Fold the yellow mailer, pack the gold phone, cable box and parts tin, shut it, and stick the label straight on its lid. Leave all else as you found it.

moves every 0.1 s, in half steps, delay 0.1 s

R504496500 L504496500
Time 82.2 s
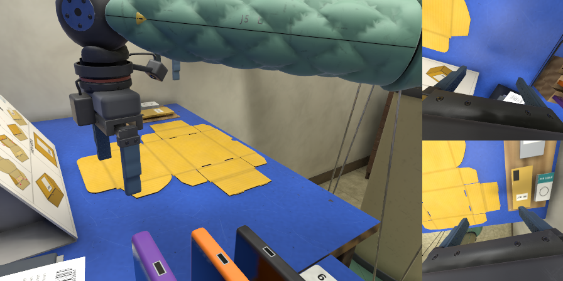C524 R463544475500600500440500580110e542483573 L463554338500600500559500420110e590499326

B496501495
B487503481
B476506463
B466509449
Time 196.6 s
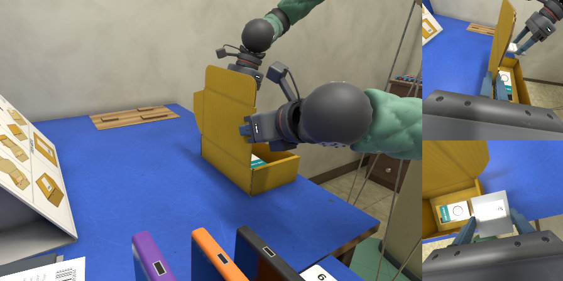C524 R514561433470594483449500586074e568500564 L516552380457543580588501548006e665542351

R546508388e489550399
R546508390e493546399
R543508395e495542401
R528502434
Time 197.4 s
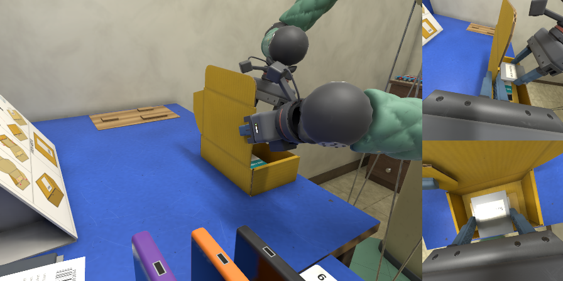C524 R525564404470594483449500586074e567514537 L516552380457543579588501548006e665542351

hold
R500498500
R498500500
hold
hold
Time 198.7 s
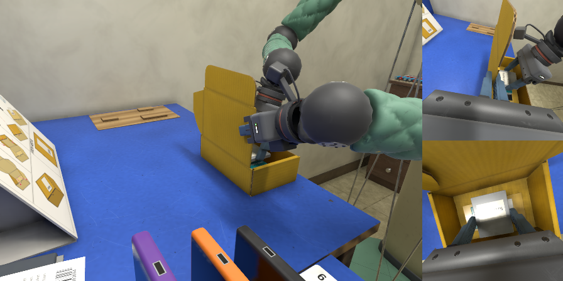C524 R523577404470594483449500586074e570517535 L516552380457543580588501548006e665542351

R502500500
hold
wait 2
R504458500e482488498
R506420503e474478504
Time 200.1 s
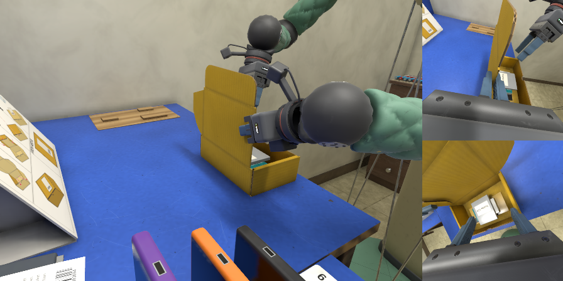C524 R518555423479589459479537591073e579509564 L516552380457543579588501548006e665542351

R468482543467538459496
R469490527476536454500
R473496514480534448496
R473496508481530446500
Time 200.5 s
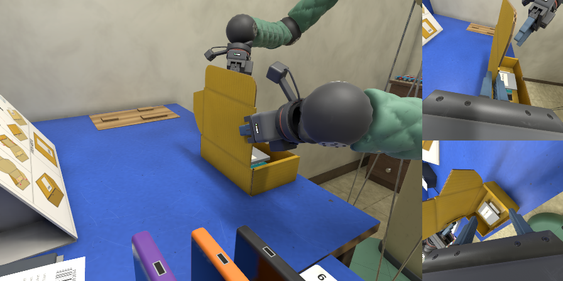C524 R512553431490583446514555582069e583508569 L516552380457543579588501548006e665542351

R473496506483530446496
R473496508483530446500
R473494508483530446496
R473494508483530444500
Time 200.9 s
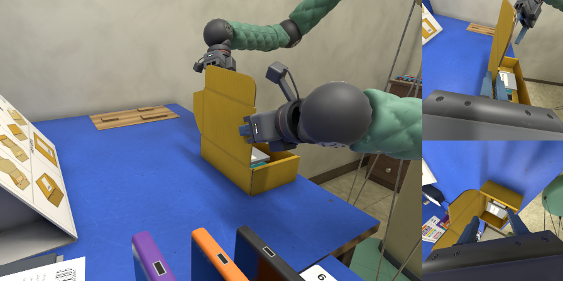C524 R505553433508576435553552567061e583511565 L516552380457543580588500547006e665542351

R473492506483530446496
R472492504483530446500
R469494505485532444496
R462494503485530446500
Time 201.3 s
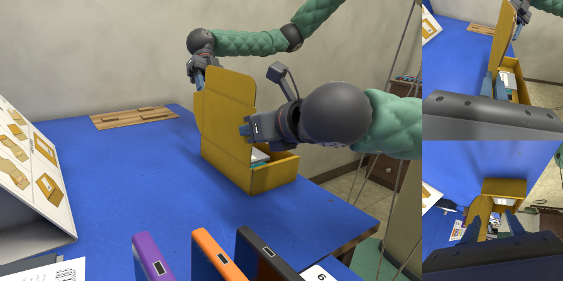C524 R499552435520561423583532547053e584515560 L516552380457543580588501547006e665542351

R443494489486524453497
R424492469487514461500
R417492444492498475500
R424496433499482492500
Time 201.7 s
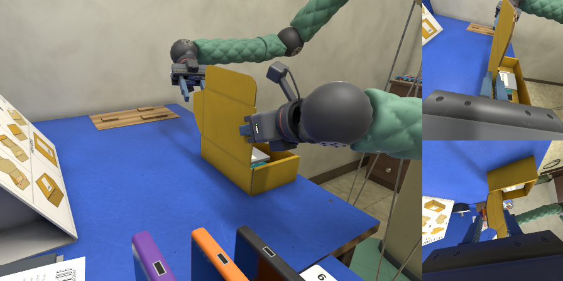C524 R487551433525544414595503530046e579518549 L516552381457543579588501548006e665542351

R454494452502484500500
R487496483502494502500
hold
R506494503
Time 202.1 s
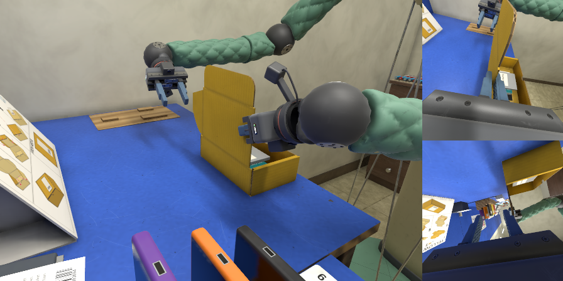C524 R476551424534542416593500538046e567515534 L515552380457542580588500547006e665542351

hold
hold
hold
R503498494
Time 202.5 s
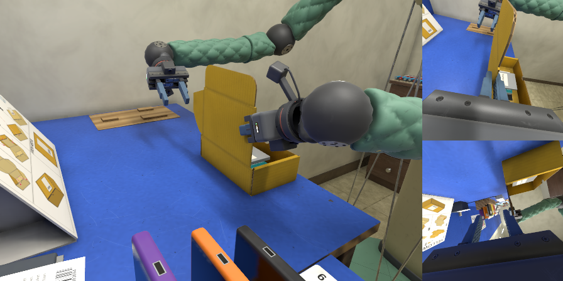C524 R476551424534542416593500538046e567515534 L516552381457542580588501548006e665542351

R502498496
hold
hold
hold
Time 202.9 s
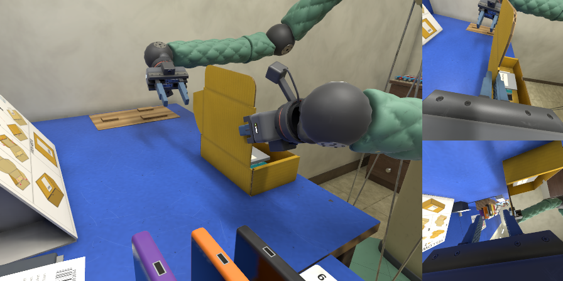C524 R476551423534542416593500538046e567515534 L516552381457543580588500547006e665542351

R523496468500484500500
R545496446500472500500
R557496463500476500500
R556498507
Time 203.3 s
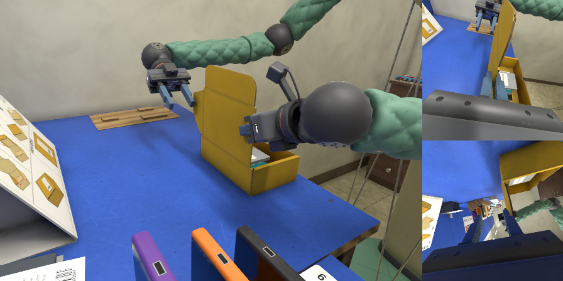C524 R482551417544542421587500549046e564515529 L516552380457542580588500548006e665542351

R560496523
R561496517
R557496493e519510514
R553498469
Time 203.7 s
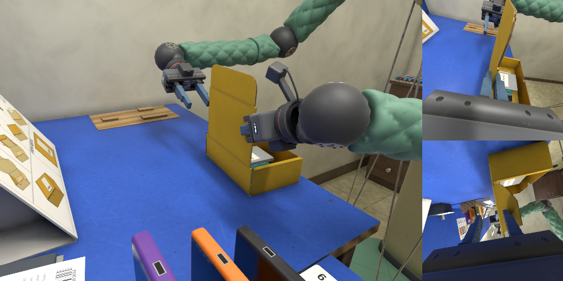C524 R493551420545542421587500550045e570517536 L516552381460542581590500544006e664541350

R539496441
R528496428500498500482
R513496447
R502498478500500500460
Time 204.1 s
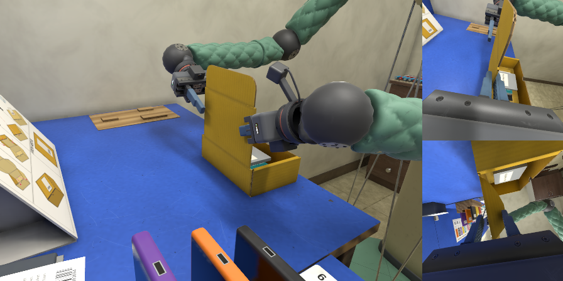C524 R500551409546542422586500551030e572520533 L516552380457543579588501548006e665542351

R500498498
R504496504
hold
hold
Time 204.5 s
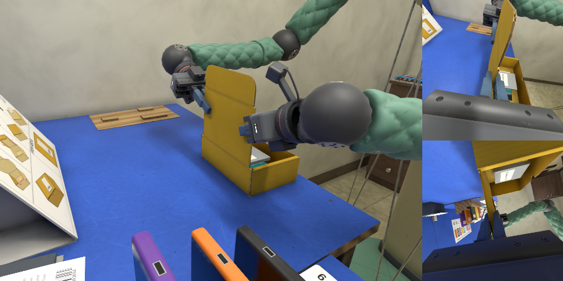C524 R500551408547542422586500552007e572520532 L516552381457542580588501547006e665542351

hold
hold
hold
R502496500
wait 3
L502498498500498500540
hold
hold
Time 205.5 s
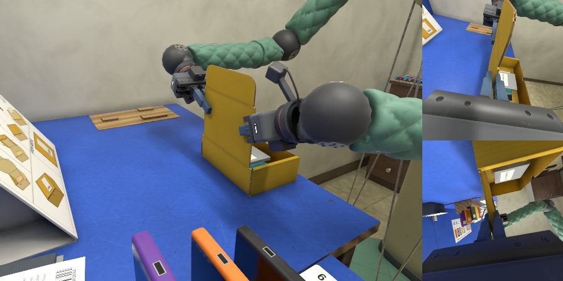C524 R500551409547542422586500551006e572520532 L516552381457542580588501547007e665542351

hold
hold
hold
L511496489
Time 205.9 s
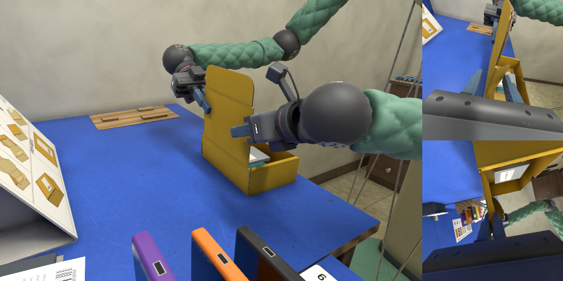C524 R500551409546542422586500551006e572520532 L516552380457543579588500548046e665542351

L523494470
L532492455500498500500
L534492451500496500500
L532472455496496500500
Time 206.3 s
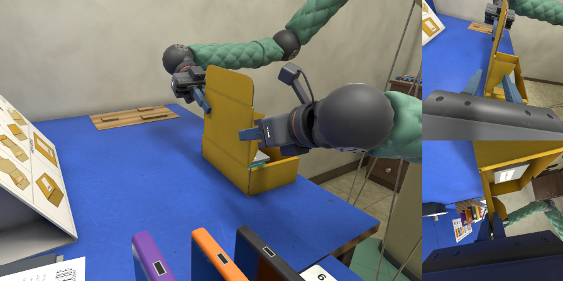C524 R500551409546542422586500551006e572520532 L520551374456543579587500549046e668542349

L523434462488494497500
L510402479474490494500e483484460
R502496500 L494396503461486491500e461482462
L480400524451484488500
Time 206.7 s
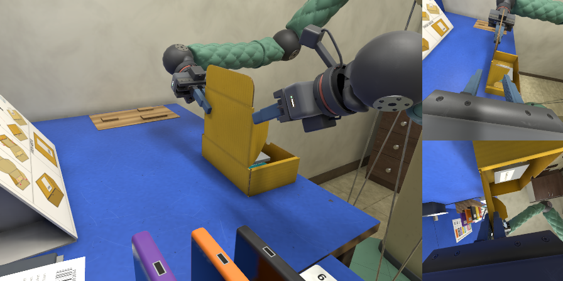C524 R500551408546542422586500551006e572520532 L523537368453554570584504553046e672540342

L469408535447484485500
L456426546445488483500
L443450555444492479500
L432472562444496475500
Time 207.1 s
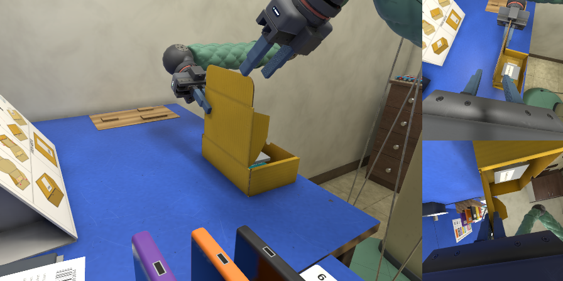C524 R500551408546542422586500551006e572520532 L514520378457583535580518557046e648532335

L428484566444496473500
L428492564446498473500
L426492564444500473500
L443490549458500480500e376428539
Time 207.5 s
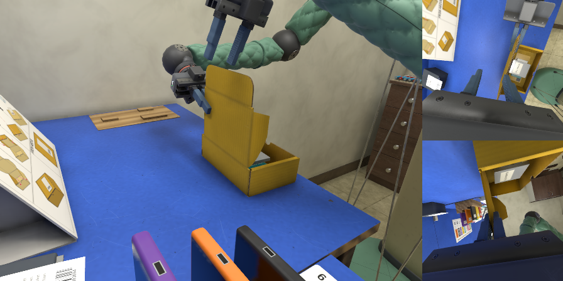C524 R499551409546542422586500551006e572520532 L497519391474597497583524550046e615518343

L476490524479500490500
hold
hold
hold
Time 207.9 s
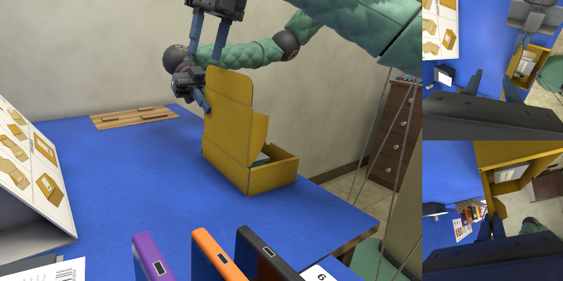C524 R500551409546542422586500551006e572520532 L494518395479597487585525548046e608513344

L502498500
hold
L502498504
hold
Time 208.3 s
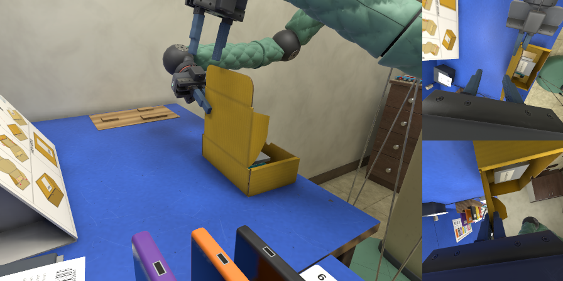C524 R500551409546542422586500551006e573520532 L494518395479597488585525547046e608513345

hold
hold
L502536498502502498500
L502572500505504494500
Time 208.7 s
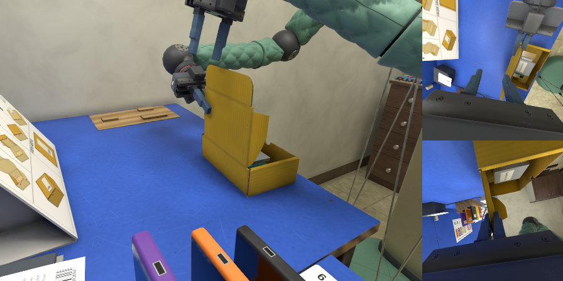C524 R500551409546542422586500551006e573520532 L494518395479597488585525547046e608513345

L523564510507504491500e517518510
L544526522507502493500
L556510527505500492500
L556516527505500492500
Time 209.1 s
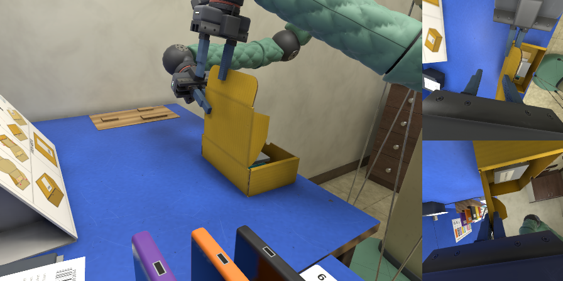C524 R500551409546542422586501552006e573520532 L499529398484598492587518547045e612517346

L546528524505500490500
L535538517505502488493e513512513
L521540510505502490500e505506508
R496494498 L514534505505500492500
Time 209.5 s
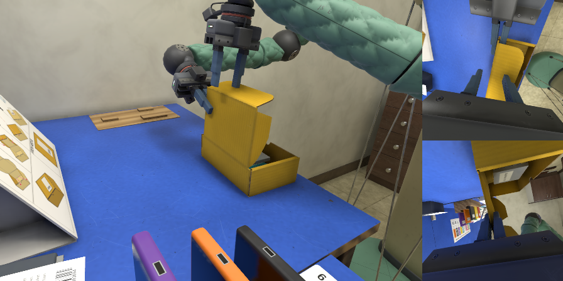C524 R500551409547542422585501552006e572520532 L506536402490599495588511547044e618522348

hold
L506506501
hold
L504502498
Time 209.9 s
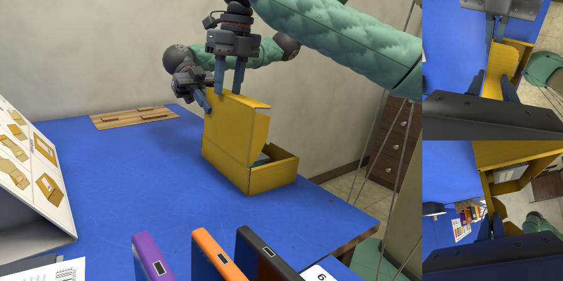C524 R500551409546542422586501551006e572520532 L507538402492600496588509547037e619523349

hold
hold
R502494498500502498540
hold
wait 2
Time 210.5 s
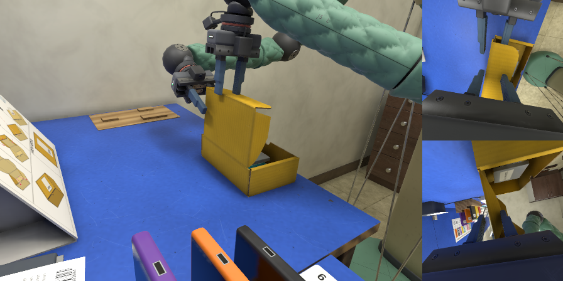C524 R500550409546542422586501551044e572520532 L507539403492600497588509547038e619523349

hold
hold
R497498512500502500500
R487498535500504500500
R479498552502506500500
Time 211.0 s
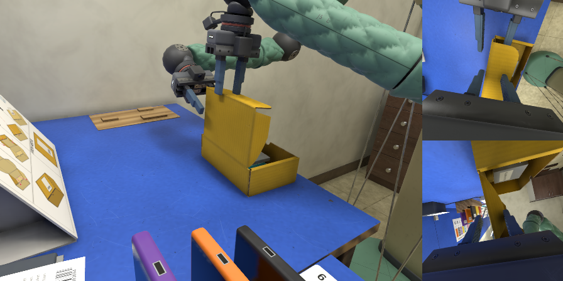C524 R498550412545542421587500550046e573520534 L507539403492600497588508547038e619523349

R475498560502506500500
R468512547500504500460
R452538524500502500460
R452566498500500502460
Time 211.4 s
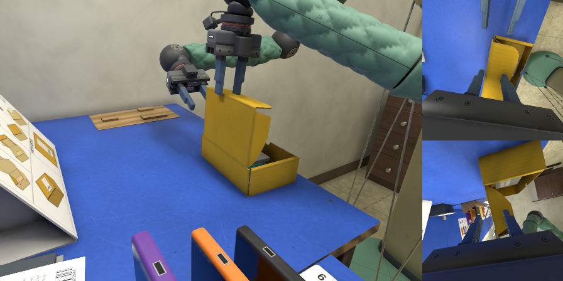C524 R491554421543542420588500547046e572518536 L507539403492600496588508547038e619523349

R466588481
R491590465502498500475
R515576447502492500500
R536546431500486502500
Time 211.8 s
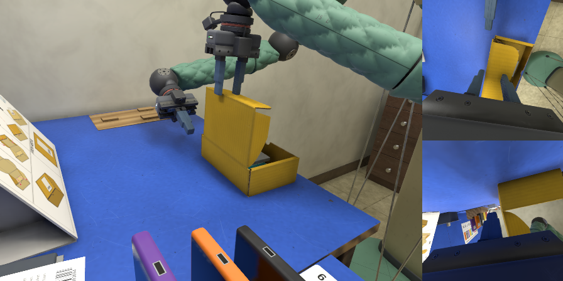C524 R486571416544541421587499549000e569519526 L507539402492600497588508547038e619523349

R555518421500480502500
R558502435502480502500 L510504503498500504500
R545496472502486502500 L523512510495500506500
R526496502502492500500 L533518515495500510500
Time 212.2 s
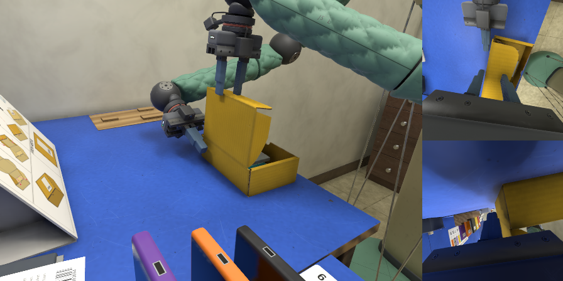C524 R496575403554542427580500559000e568521514 L508539403491600496588510547038e619523349

R513496507e487492493 L537520517495500510500
L535522515495500510500
L533526513493500511500
L531530513493500511500e527512490
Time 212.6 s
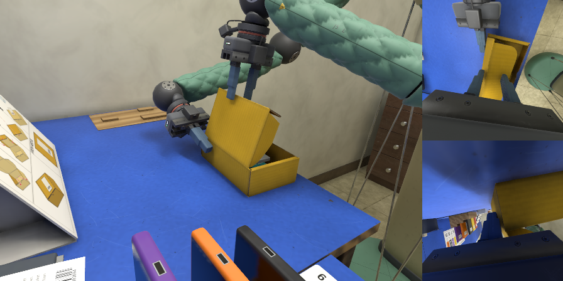C524 R498575404556542429579500561000e568520515 L516544407484598492587518546037e628528349

L531532511493500513500
L527532510493500513500
L525536510493500513500
L521540508493500511504
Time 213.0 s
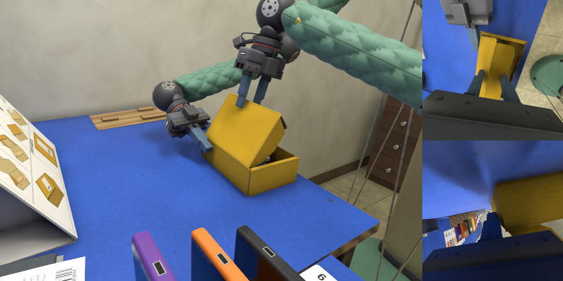C524 R498575404556542429579500561000e567520515 L521550410476596488585527546038e633530347

L518542506493500511500
L516544505493500513505e523506492
L514542503493500515500
L512542503493500513503e528512504
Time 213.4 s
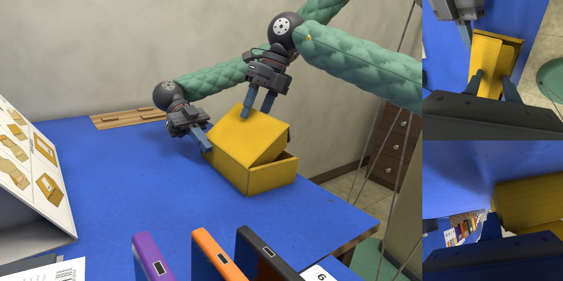C524 R498575404556542428579500561000e567520515 L524558412468593483582536544044e640533346

L512544503495500510500e536522527
L510534503e531522533
L506518501498500502500e514510521
L502504498
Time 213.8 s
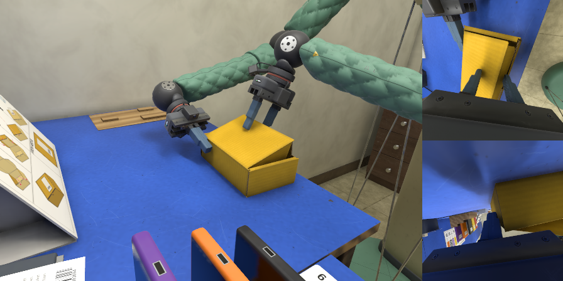C524 R498575404556542428579500561000e567520515 L526565413463591481580542543048e647537350

hold
hold
L512506503500500500529
L519512508
L519516508
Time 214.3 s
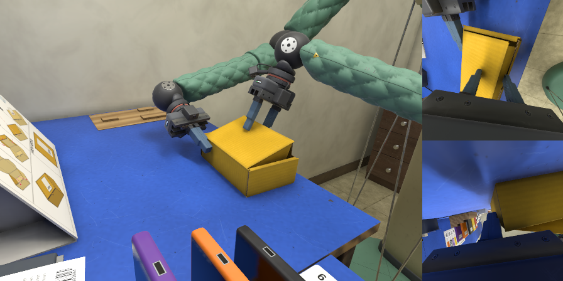C524 R498575404556542428579500561000e567520515 L528567413463591480580542543053e650538351

R498496502500502500500 L512514505
R475492516500512500500 L508518503
R453486532500524500500 L508522501
R450462544500526502500 L506524501e498500498
